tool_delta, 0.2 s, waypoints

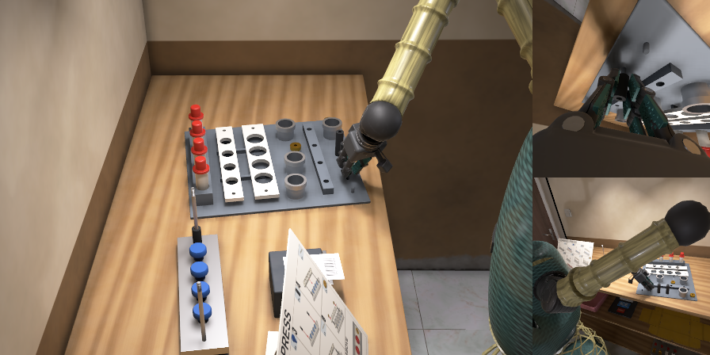R 186 1031 1477, -21 84 50, -92 0 -39, 18. Base. Camera 1088, -1 59 81, 100 2 0

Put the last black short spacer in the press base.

R478503459500499500482 B500500500
